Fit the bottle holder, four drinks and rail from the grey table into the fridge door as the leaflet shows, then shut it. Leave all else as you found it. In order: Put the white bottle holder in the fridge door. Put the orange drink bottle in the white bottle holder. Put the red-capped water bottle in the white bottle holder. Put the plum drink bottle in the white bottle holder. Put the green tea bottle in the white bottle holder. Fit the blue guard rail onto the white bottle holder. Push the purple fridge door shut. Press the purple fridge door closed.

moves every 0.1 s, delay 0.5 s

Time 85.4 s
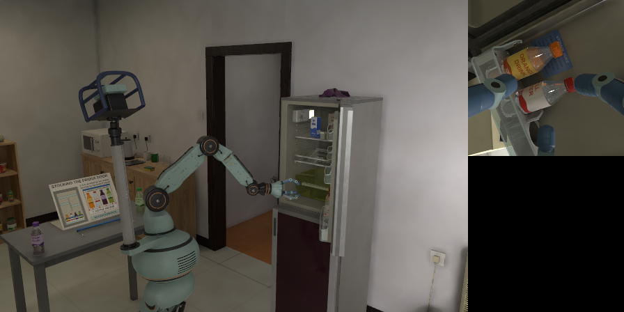C513 R582663774598511514518444419059t500462646i532518646m467519646e463593749

R449515535497483502500
R448514534498483502500
R447514532498483502500
R445513532498482502500
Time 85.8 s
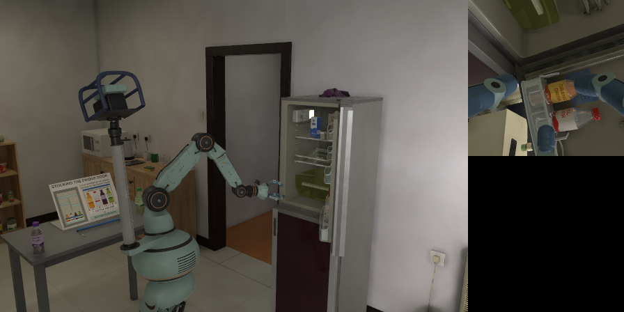C513 R561671792593515534535438430059t500462646i532518646m467519646e456590755

R444512531498481502500
R444511528498482503500
R442511526499482503500
R442510525500481503500
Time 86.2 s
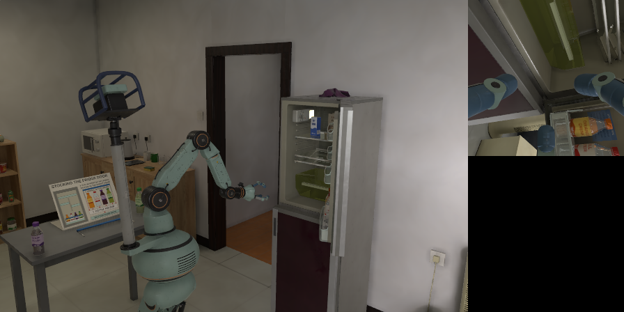C513 R538677808582519554552436443059t500462646i532519646m467519646e450588760

R442509523500481503500
R441508521499481504500
R440508519499481504500
R438507518500481504500
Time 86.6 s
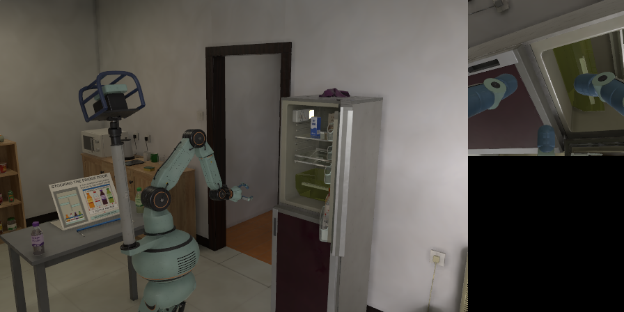C513 R513683821565524573567437461059t500462646i532518646m467519646e444587764

R439506516501481504500
R438505514501480504500
R439505512500480504500
R438504510500480504500
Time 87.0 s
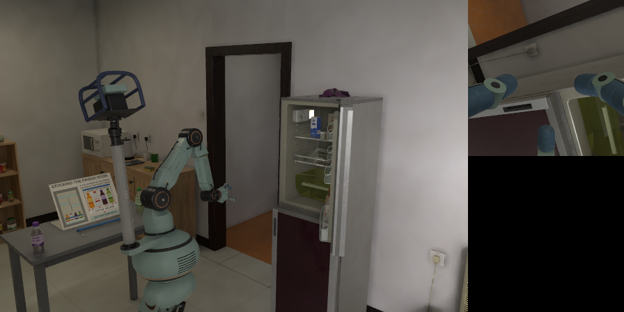C513 R487687831542527587578440481059t500462646i532518646m467519646e438586768

R437503508501480505500
R436503506501479505500
R437502504501479505500
R436501501501478505500
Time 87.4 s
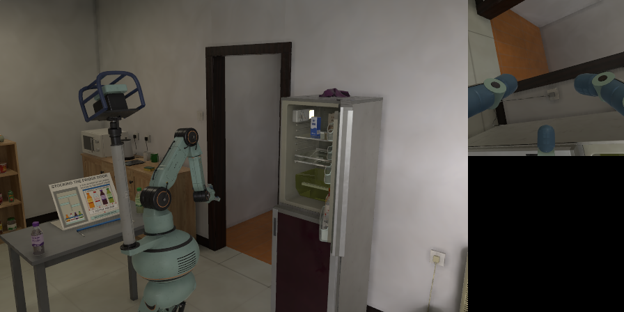C513 R462689837518528594583444500059t500462646i532518646m467519646e432587773

R436501499501478505500
R436501497501478504500
R436500495501478504500
R436500493501478505500
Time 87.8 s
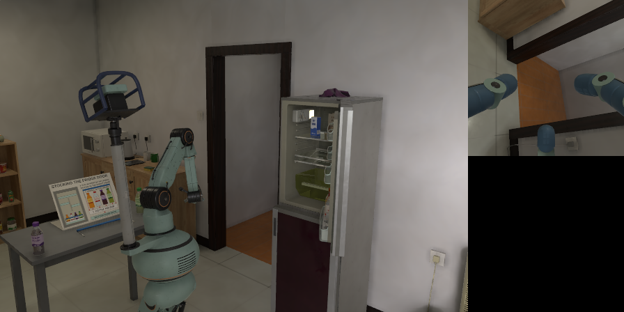C513 R430691841485528595582450527059t500462646i532518646m467519646e426588777

R438500491500477505500
R438500489500477505500
R437500485501476505500
R438500483501476504500
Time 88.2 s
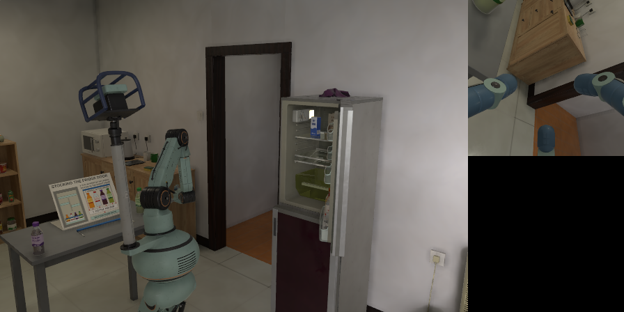C513 R401691839455525586573455551059t500462646i532518646m467519646e418590782

R440500481500477504500
R440500479500477504500
R441500477501476504500
R441499475501476504500
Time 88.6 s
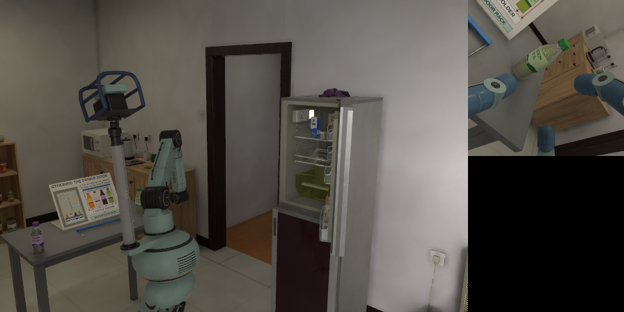C513 R373691834428520566556460573059t500462646i532518646m467519646e408592786

R443500473500477504500
R442500470500477503500
R443500468501477503500
R444500466501477503500
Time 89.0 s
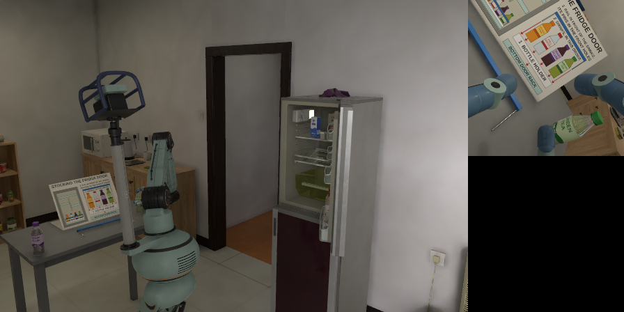C513 R349691826411516542534462586059t500462646i532518646m467519646e395595790

R445501466501478503500
R446501465502478503500
R446501463503478502500
R448501463502480502500
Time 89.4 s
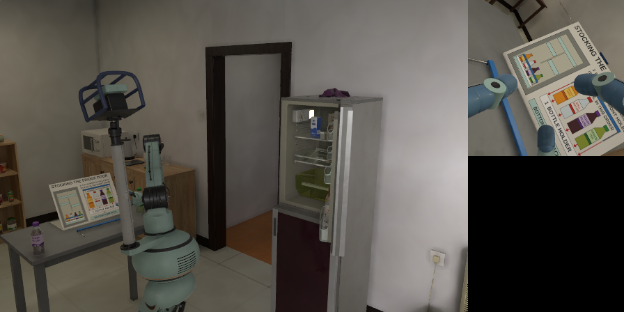C513 R320690811401510505501463593059t500462646i532518646m467519646e380599790

R447501461503481502500
R449502460503482502500
R450501460503484502500
R454501461504485501500
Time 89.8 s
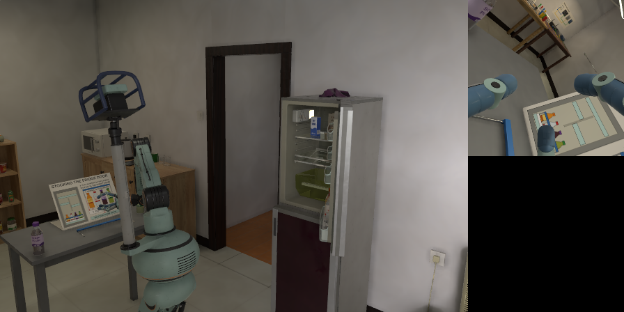C513 R299690796403506476475461589059t500462646i532518646m467519646e364604787

R461500464504487501500
R468499469503490501500
R477499477502493501500
R485500485501496501500
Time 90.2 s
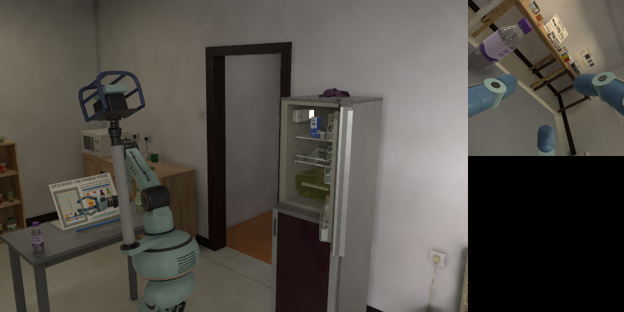C513 R274691776417505445449456574059t500462646i532518646m467519646e348609781

R492500493
hold
R500500500500500500500
hold
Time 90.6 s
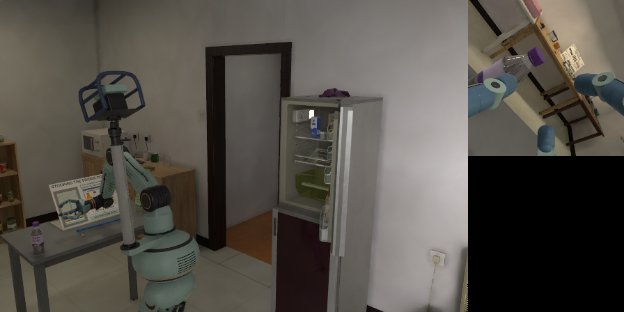C513 R258691759429506430436452560059t500462646i532518646m467519646e337613773

R499501499t500503500i497499500m503498500
R495503494t500505499i493496499m506496499
R489506488t500503500i498499500m503498500
R484509482501500500500t500507499i491495498m509495498
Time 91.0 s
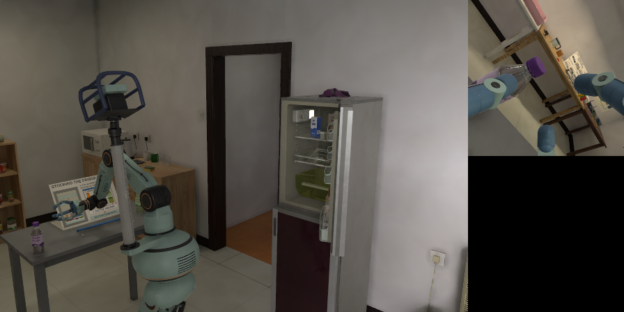C513 R254691755432506427434450557059t500462646i532518646m467519646e334614771

R480510478t500500501i502501501m499501501
R480509479
R482507480i504502501m496502501
R483505481
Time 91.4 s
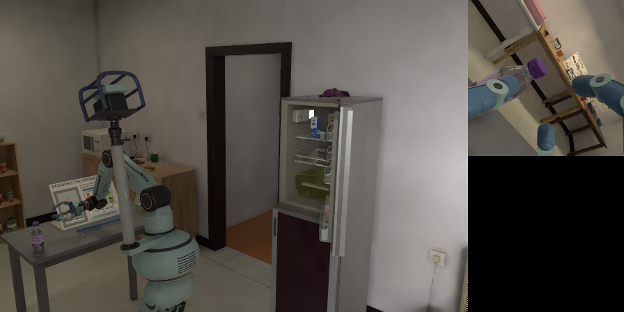C513 R252692753432506427434451557052t500466646i529517646m471517646e333615771

R484503483
R486502485
R489502488
R493501493
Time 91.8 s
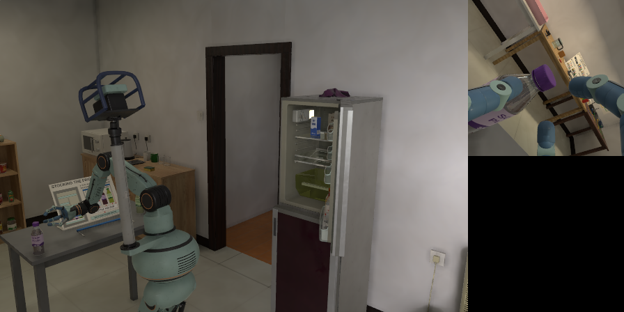C513 R244696744432507427434450556050t500467647i529517647m472517646e328618766

hold
hold
hold
R500499499t500506500i495498500m504498500
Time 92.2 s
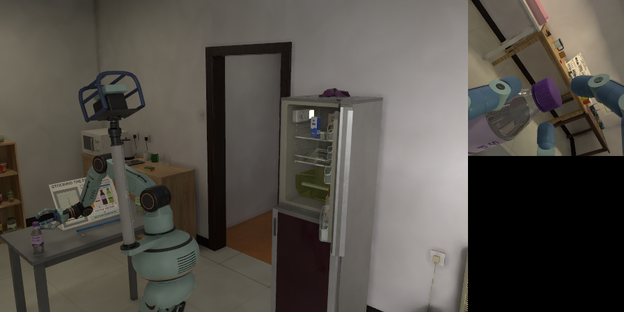C513 R237697737432507427434450556052t500466647i529517647m470517646e324620761

hold
Rt500506500i496497500m504498500
Rt500506500i496497500m504498500
Rt500506500i496497500m504498500
Rt500506500i495498500m504498500
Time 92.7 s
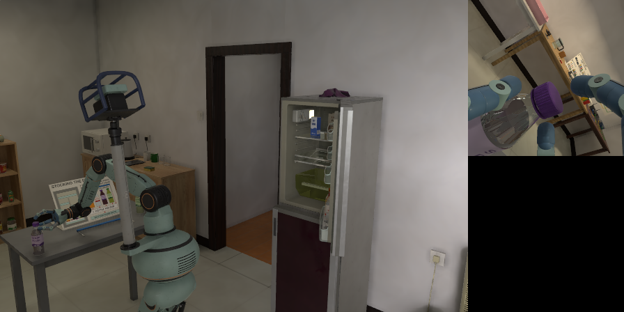C513 R236697736432507427434450556052t500466647i529517647m470517646e323621760

Rt500506500i495498500m504498500
Rt500506500i495497500m504498500
Rt500501500i496497500m504498500
Ri496497500m499500500
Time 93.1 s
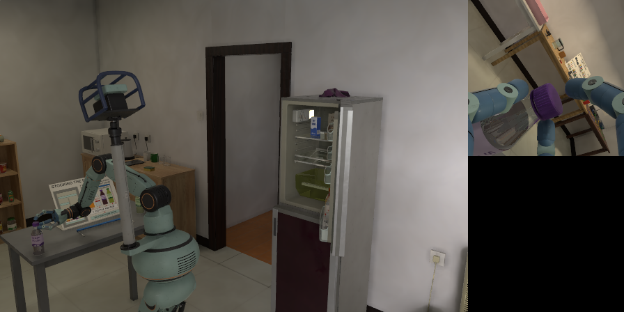C513 R236697735432507427434450556039t500474647i524514647m475514646e323621760

Ri495497500
Ri495497500
Ri495497500
Rt500502499i499499499m501499500
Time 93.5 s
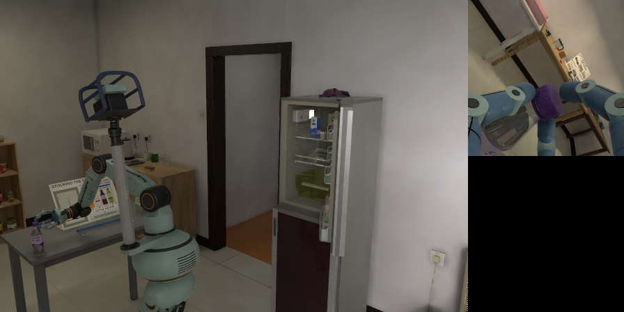C513 R236697735432507427434450556028t500480647i519511647m479513647e323621760

Rt500509496i492495495m509495496
Rt500513494i486492491m514491493
R500496500m514492494
R500491500t500514494i484491491m515491493
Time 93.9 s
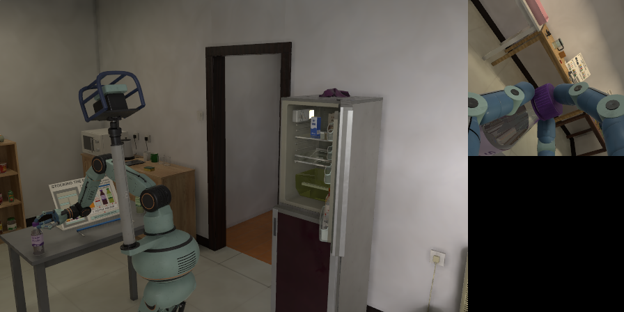C513 R236697735432507427434450556026t500479647i514508647m478513647e323621760

R500486500t500516493i483490489m518490491
R500485500t500518491i481488487m522489489
R500487500t500519490i479486485m524488487
R500490500t500521489i477484483m526487485
R500494500
hold
